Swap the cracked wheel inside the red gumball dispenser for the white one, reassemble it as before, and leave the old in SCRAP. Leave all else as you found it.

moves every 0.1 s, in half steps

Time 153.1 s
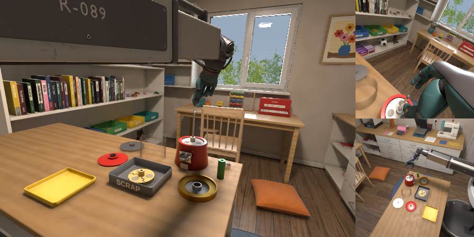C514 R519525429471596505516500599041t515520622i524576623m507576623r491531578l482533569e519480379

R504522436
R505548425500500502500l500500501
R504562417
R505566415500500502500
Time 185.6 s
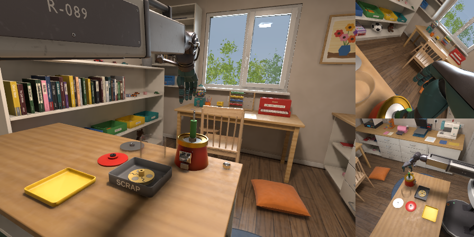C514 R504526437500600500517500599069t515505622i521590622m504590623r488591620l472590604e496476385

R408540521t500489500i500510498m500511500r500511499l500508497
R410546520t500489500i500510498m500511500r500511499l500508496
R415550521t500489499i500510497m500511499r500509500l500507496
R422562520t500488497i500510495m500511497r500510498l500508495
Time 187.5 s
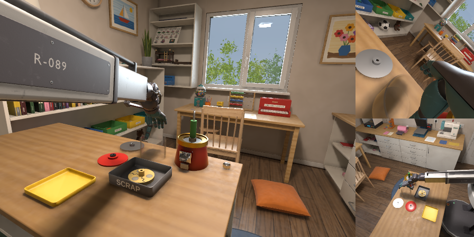C514 R474567444500600500517500599093t515470610i521623606m504624610r488625607l470619584e468512392

hold
hold
R502516502
R500530502498498500500t500502503i500499501m500498502r500498502l501498502
R500538502t500506506i500496504m500495505r500494504l501495505
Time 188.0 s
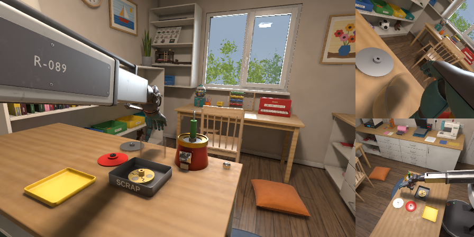C514 R474570444500600500516500599093t515470610i521622606m504624610r488624607l470618584e469515392

R500532502t500511506i500492506m500491506r500491506l502493507
R502520500t500512506i500490507m500490507r500490507l501491508
Rt500508505i500494504m500494504r500495504l501492507
R502504502t501500503i500499501r500497503l500496503
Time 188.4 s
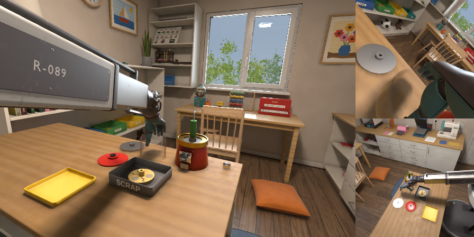C514 R474574444500600499516501599093t515477616i521615612m504616617r488614614l472609593e469518393

Rt500500499i500497501m500497500r500497502l500498502
Rt499500498i500496502
Rt499504501i500494503m500496501r500496502l500497502
Rt500509504i500494503m500496502r500496502l500497502
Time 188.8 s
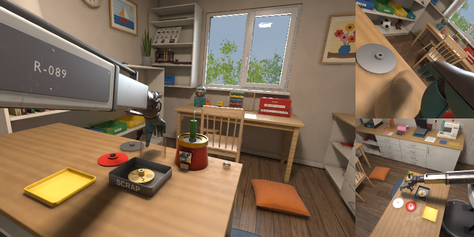C514 R474575444500600499516501599093t515478616i521613613m504613618r488611616l472606595e469519393

Rt501511504i500494503m500495502r500496502l500497502
Rt501513504i500493503m500495502l500497502
Rt500515504i500491504m500494503r500497501l500497502
R502498500t499515504i499490504m500493503r500496501
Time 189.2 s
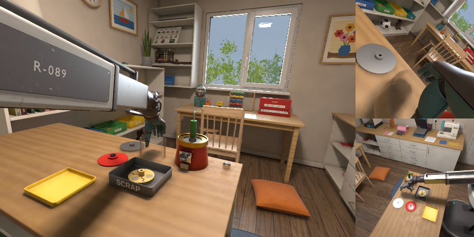C514 R474575444500600500516500599093t517481617i521612614m504612619r488610617l472602598e469519393

R502484500t498515504
R502464502t498516504i499489504m500492502r500497501
R500434502t498518505i500489504m501492502r501499500
R500410500t498519505i500488504
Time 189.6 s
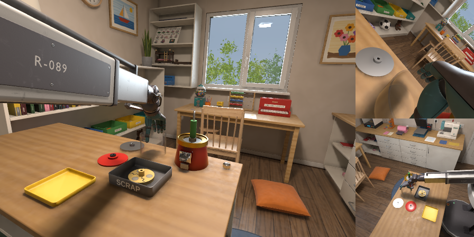C514 R474567444500600499516501599093t516481618i521612615m503611620r487609617l472601599e469512392

R502394500t498520505m501491502r501498501
R504388499t499522505i499487504
R510388498
R518390496
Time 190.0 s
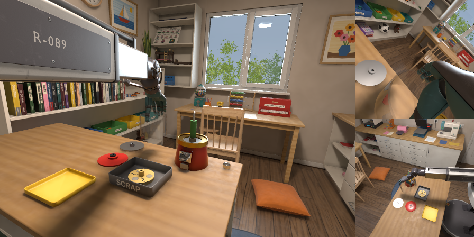C514 R474544444500600499516501599093t515481618i522611615m504611620r488610617l472601599e469493392

R531394493r500496502
R545398490
R560410486
R576422483r501494502
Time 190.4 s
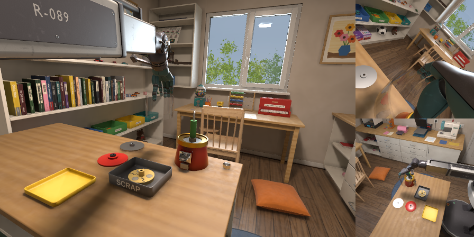C514 R483523442500600499516501599093t516481618i521611615m504611620r487610617l472601599e477475390

R586432480
R593442477
R597448476
R596454478
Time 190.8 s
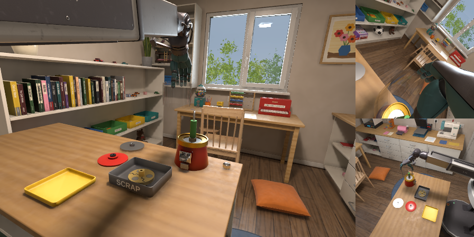C514 R499512438499600499516501599093t516481618i521611615m504611620r488609618l472601599e493464386

R586472480
R570498484
R547536489
R525570494
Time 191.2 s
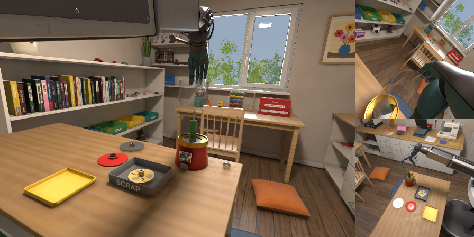C514 R517510434499600500516501599093t516481618i521611615m504611620r488609618l472601599e505463384

R512596499
R504606501
R500604502
R500596500
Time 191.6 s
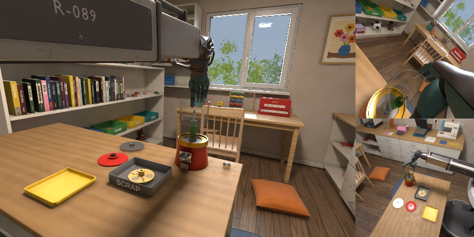C514 R518531434499600499516501599093t516481618i521611615m504611620r488609618l472601599e506481383

R500574500
R500550500
R500524500t497523505i499488504m500492502
hold
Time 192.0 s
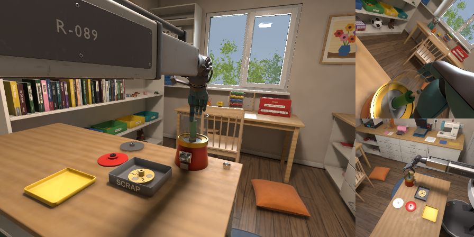C514 R518543433499600499516501599093t516481618i521611615m504611620r488609618l472601599e506491383

hold
hold
R502500502
R505500503
R507500503
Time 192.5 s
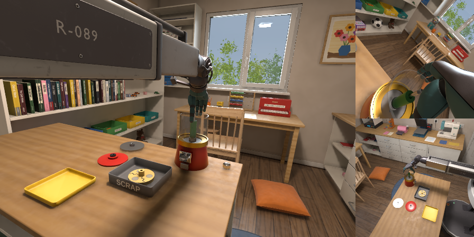C514 R518543434499600499516501599093t516481618i521611615m504611620r488609618l472601599e506492384

R507500503502502500500
R505504503
R502506502
R500508500
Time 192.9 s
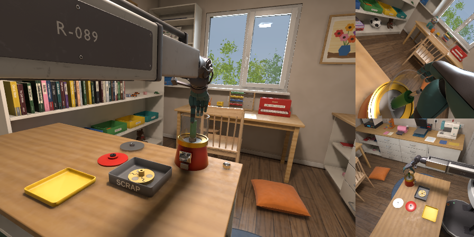C514 R519544434500600500517500599093t516481618i521611615m504611620r488609618l472601599e507492384

R500508500
R500510500
R502510502
R502508502
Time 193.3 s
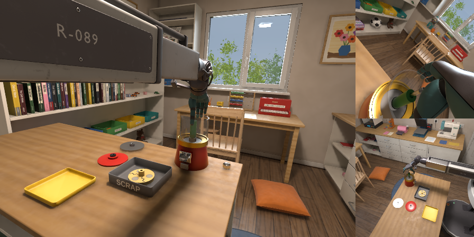C514 R519546434500600500517500599093t516481618i521611615m504611620r488609618l472601599e507494384

R502510500
R502510500i498489504m501493501r502494502
R502500502
hold
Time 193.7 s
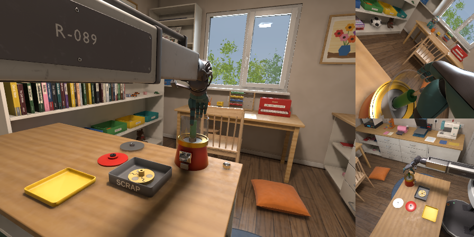C514 R519546434500600500517500599093t516481618i521612615m504611620r488609617l472601599e507494384

hold
R502500500
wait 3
R500504500
R500506500
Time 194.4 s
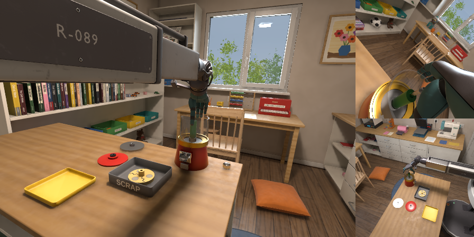C514 R519546434500600500517500599093t516481618i521612615m504612620r488609617l472601599e507494384

R500510502498498498500
R502512502
R502500500500500500500
hold
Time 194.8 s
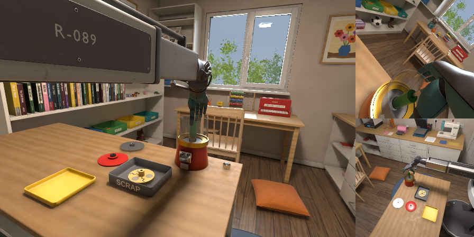C514 R518546434501600500516500599093t516482618i521612614m504612619r488610617l472601599e506494384

hold
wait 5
R500504502500500502500
R500508502
R502510502
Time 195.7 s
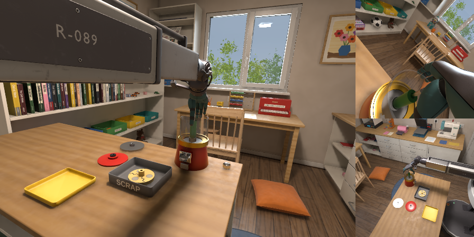C514 R518546434500600500516500599093t516481618i521612615m504612619r488610617l472601599e506495384

hold
R502500502
hold
hold
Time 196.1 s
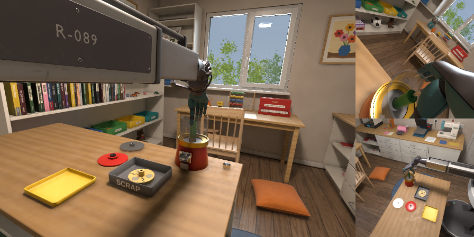C514 R518546434500600500516500599093t516481618i521612615m504612619r488610617l472601599e506494384

hold
Rt497524505i499489504r500493503
hold
R502500500
R502498500i499490504r501490503
R502496502500500502500
R502494502502500508500
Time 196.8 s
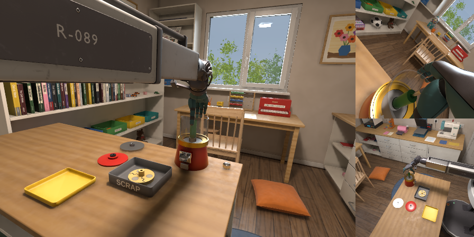C514 R518546434500600500516500599093t515482618i522612615m504612619r488609618l472601599e507494384

R502494500502500510500r501492503
R502496500
R502498500
hold
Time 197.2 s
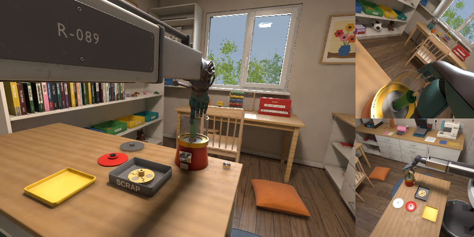C514 R519545434495600501516500599093t515482618i522612615m504612619r488609618l472601599e509494384

hold
hold
Rt498524505r502490503
R500500500
hold
Ri498490503r501492503
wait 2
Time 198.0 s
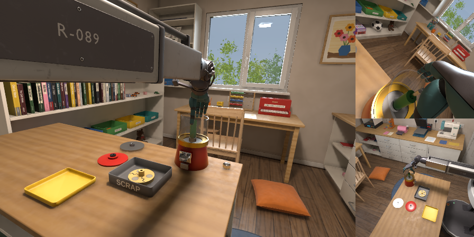C514 R518545434495600501516500599093t515482618i521612614m504612619r488610618l472601599e508494383

hold
R502502502m500493502r502490503
R502504502
R500508500
R500508500
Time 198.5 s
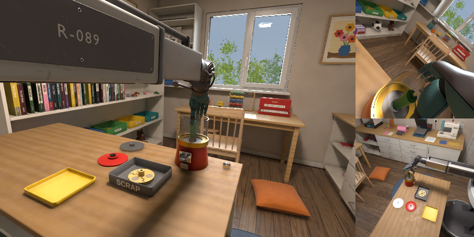C514 R519546434495600501516500599093t516482618i521612614m504612620r488609618l472601599e509495384

R500508500r502492503
R500510502
R500500502
Rt499524505r502490503
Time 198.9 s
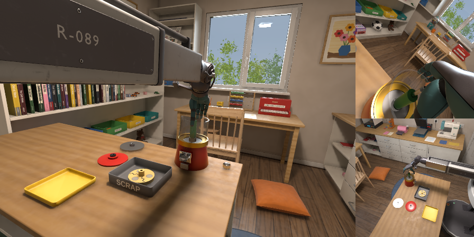C514 R519547434495600501516499599093t515482618i521612614m504612620r488610617l472601599e509495384

hold
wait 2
Ri499490504r502492503
R500498500
R500500500500500498500
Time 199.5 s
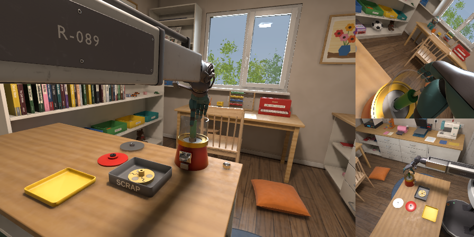C514 R518547434495600501516500599093t516482618i521612614m504612620r488610617l472601599e508495384

R498502500499500496500t497524505r502490503
R498504500
R500504500
R500504502
